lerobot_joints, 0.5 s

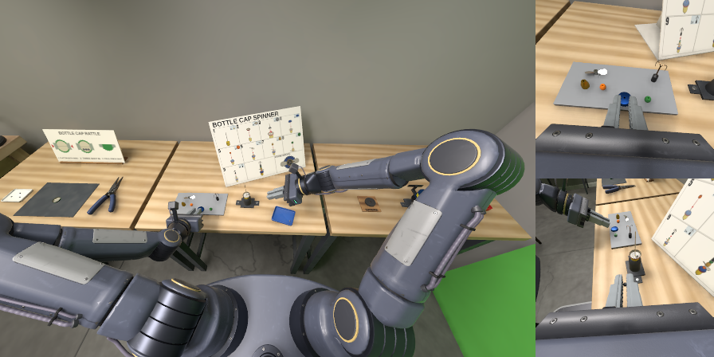R joints 5 35 11 113 53 37 53, 437 1 121, 8 82 -56, 100 -9 0, 6. L joints 70 36 40 145 -7 -46 130, 404 301 44, 81 0 -58, 0 -100 0, 12. Torso joints 536. Base. Camera 49 3 685, 64 2 -77, 3 -100 0
{"right_j1.pos": 4.7, "right_j2.pos": 35.4, "right_j3.pos": 10.7, "right_j4.pos": 113.0, "right_j5.pos": 53.4, "right_j6.pos": 37.0, "right_j7.pos": 53.1, "right_grip.pos": 5, "left_j1.pos": 70.1, "left_j2.pos": 36.3, "left_j3.pos": 39.8, "left_j4.pos": 145.2, "left_j5.pos": -6.7, "left_j6.pos": -46.0, "left_j7.pos": 129.9, "left_grip.pos": 11, "t1.pos": 535.7, "forward.pos": 0.0, "left.pos": 0.0, "turn_left.pos": 0.0}

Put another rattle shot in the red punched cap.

{"right_j1.pos": -7.0, "right_j2.pos": 39.8, "right_j3.pos": 12.9, "right_j4.pos": 104.6, "right_j5.pos": 56.2, "right_j6.pos": 30.1, "right_j7.pos": 63.9, "right_grip.pos": 6, "left_j1.pos": 70.1, "left_j2.pos": 36.3, "left_j3.pos": 39.8, "left_j4.pos": 145.2, "left_j5.pos": -6.8, "left_j6.pos": -45.9, "left_j7.pos": 129.9, "left_grip.pos": 11, "t1.pos": 535.7, "forward.pos": -0.2, "left.pos": -0.1, "turn_left.pos": 0.0}
